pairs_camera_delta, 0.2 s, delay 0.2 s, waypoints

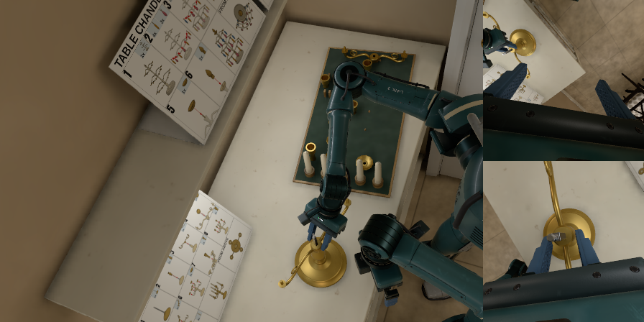R 216 226 1532, -11 76 64, -74 -50 46, 38. L 280 228 1102, 21 48 85, 22 83 -52, 110. Base. Camera 1626, -21 -48 -85

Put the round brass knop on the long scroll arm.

R: position x=-1 y=-69 z=-20 rotation rx=-0.3 ry=-0.3 rz=-0.2 grip=+20 | L: position x=+0 y=+0 z=+0 | base forward=-1 left=+0 turn_left=+0.0
